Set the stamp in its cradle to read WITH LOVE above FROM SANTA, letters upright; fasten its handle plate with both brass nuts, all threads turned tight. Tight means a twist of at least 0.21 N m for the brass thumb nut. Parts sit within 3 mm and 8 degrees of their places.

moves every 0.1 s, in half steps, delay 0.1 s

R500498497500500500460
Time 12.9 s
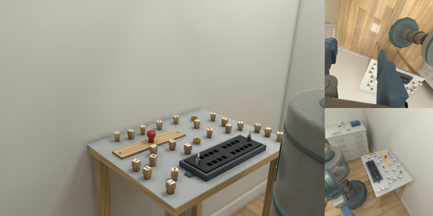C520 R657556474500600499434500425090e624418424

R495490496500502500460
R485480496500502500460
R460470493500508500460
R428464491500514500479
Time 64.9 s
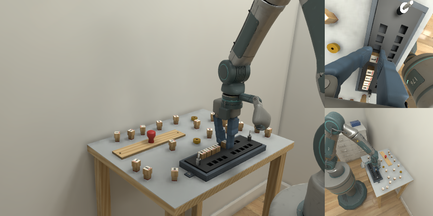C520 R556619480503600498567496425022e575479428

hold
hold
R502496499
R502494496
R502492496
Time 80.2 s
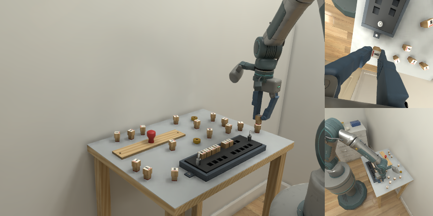C520 R585604508500600501431499572019e590480434

R410508432500504503500
R424518442500504503500
R447530459
R469536475
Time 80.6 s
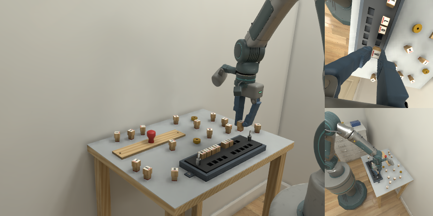C520 R566606495500600502433498574019e583477426

R487534490
R496524495
R500512497
hold
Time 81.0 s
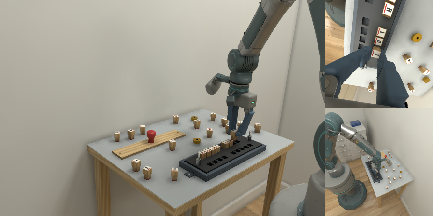C520 R562613492499600501433498574019e580478429

hold
hold
R499498498
hold
hold
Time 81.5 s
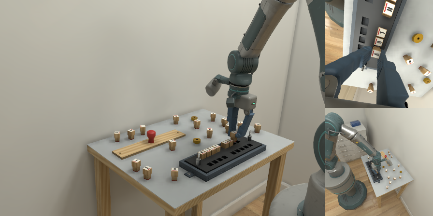C520 R562614492499600501433498574019e580479429

hold
R500500497
R500504497
R499506498
R499504498
R500504497
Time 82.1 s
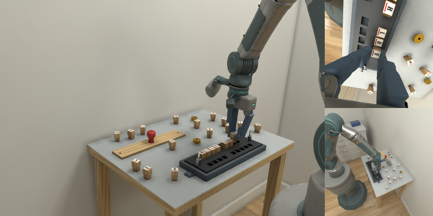C520 R562615492499600501433498574019e580479430

R500508497
R500510497
R500510497
hold
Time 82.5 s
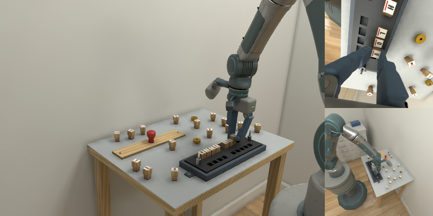C520 R562617492499600501433498574019e580480431

hold
hold
R500502497
R499508498
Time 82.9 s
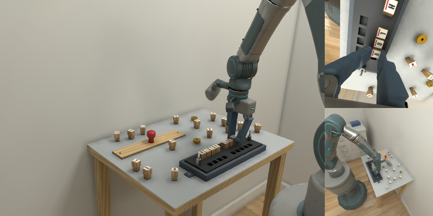C520 R562618492499600501433498574019e579480432

hold
R500502497500500500510
R500498497500500500505
hold
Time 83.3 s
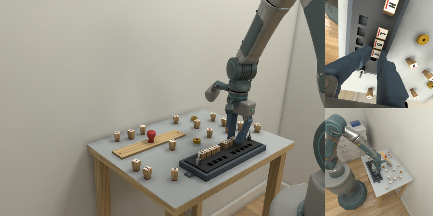C520 R562619492499600501433498574019e579481433

hold
hold
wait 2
R499496498
R500492500
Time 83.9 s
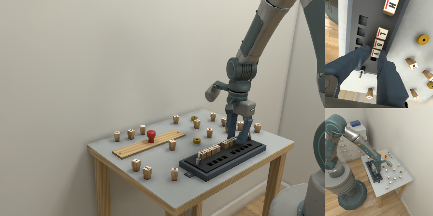C520 R562619492499600501433498574024e579481433

R500480500
R497466500503498500505
R492456509502488499500
R481452521500472500500
